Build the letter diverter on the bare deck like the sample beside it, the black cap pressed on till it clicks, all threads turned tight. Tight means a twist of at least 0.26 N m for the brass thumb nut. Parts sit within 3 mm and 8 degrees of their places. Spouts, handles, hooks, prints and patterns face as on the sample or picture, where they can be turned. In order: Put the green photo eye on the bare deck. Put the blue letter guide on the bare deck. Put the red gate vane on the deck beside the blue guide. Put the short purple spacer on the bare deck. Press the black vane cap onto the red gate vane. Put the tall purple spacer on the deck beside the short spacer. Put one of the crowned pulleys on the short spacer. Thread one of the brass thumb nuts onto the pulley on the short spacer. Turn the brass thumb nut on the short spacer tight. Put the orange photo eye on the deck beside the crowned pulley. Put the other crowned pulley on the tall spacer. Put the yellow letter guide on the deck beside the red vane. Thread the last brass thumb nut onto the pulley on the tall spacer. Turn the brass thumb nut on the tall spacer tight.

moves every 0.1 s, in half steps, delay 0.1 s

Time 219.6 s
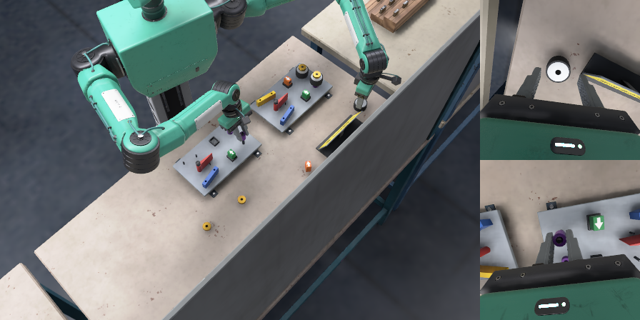C561 R484872473520596482429501429021e417789416 L595879513500600500449500414063e567806601

R496510501
R496512501
R496510501
R496510501
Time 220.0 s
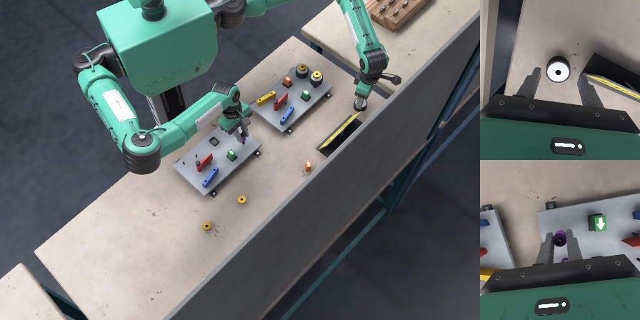C561 R484875473520596482429501429021e417791416 L595879513500600500449500414063e567806601

R496510501
R496510501
R496508501
R496510501
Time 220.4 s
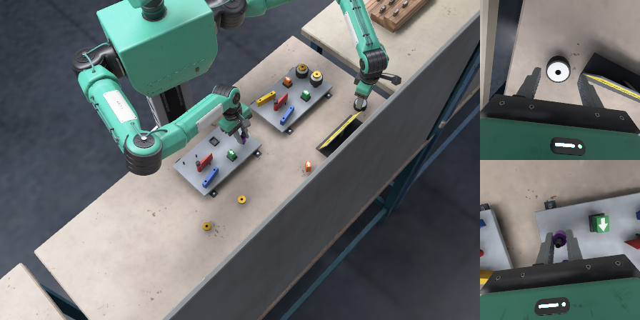C561 R484877473520596482429501429021e418792416 L595879513500600500449500414063e567806601

R496510501
R496510501
R496510501
R496510501
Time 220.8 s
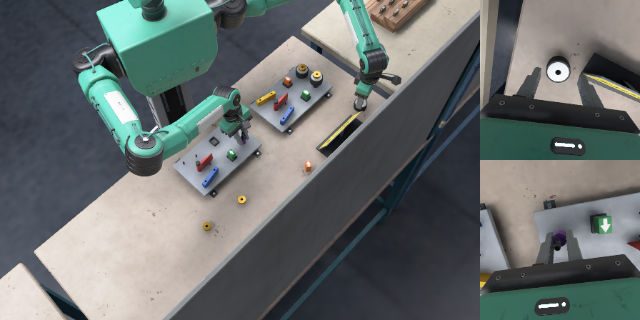C561 R484880473520596482429501429021e418794416 L595879513500600500449500414063e567806601

R496510501
R496508501
hold
hold
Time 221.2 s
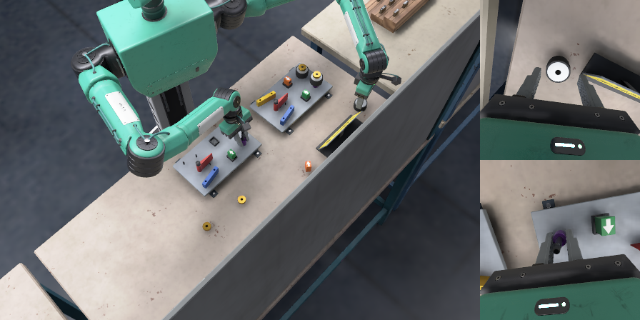C561 R484882473520596481429501429021e418795416 L595879513500600500449500414063e567806601

R498498501
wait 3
R496498501499500498510 L496512505
L495528506
R498498501500500500500 L495538503
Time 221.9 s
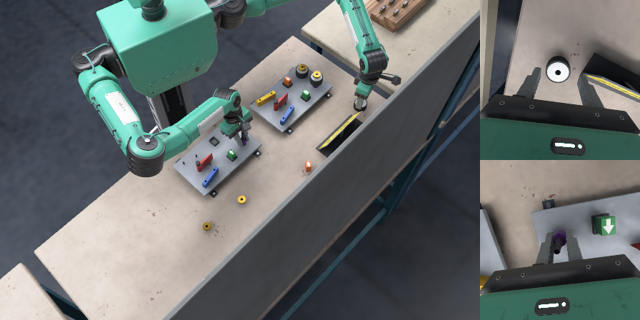C561 R483882473520596481429501429031e418795416 L595882514500600500449500414063e567806601

R498498501 L497538502498500501500
L498532501
L498522501500500500500
L497512502
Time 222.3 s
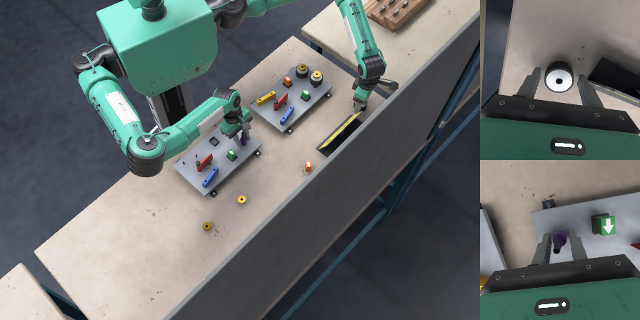C561 R484882474520596481429501429031e419795416 L595890514499600500449499414063e568807599

hold
hold
L497496499500500500481
hold
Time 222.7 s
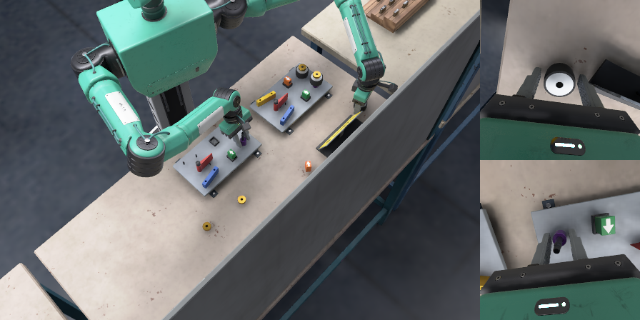C561 R484882474520596481429501429031e419795416 L595890514499600500449500414061e568808599

hold
hold
hold
L498496501500500500495
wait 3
R497474499 L494474499e498508504
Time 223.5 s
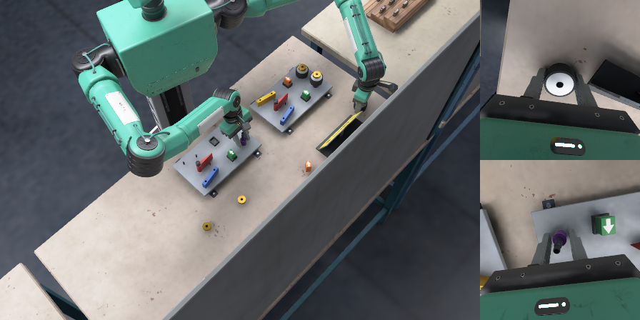C561 R484882474520596481429501429031e419795416 L595890514499600500449499414049e568808599

R496448498 L487448499
R493426497 L468434496500504500500
R495416489500500500512 L445432492500506500500
R495432462503500505500 L426438485502508499500
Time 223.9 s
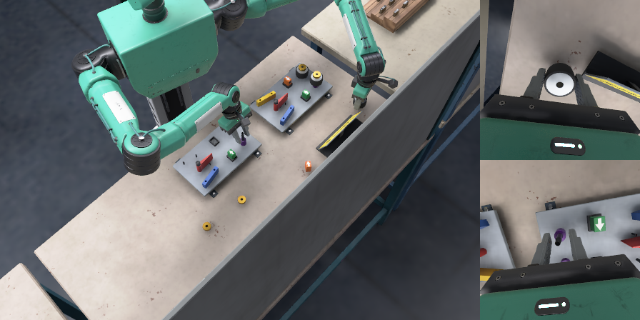C561 R483867472520596481429501429039e414786415 L588878513499600500447499415049e567807602

R495458430507498510500 L417446482502510499500
R495492409510498510500 L410450479500512500500
R494520404510498510500 L409452481501512502500
R494530404510498510500 L407454482501510502500
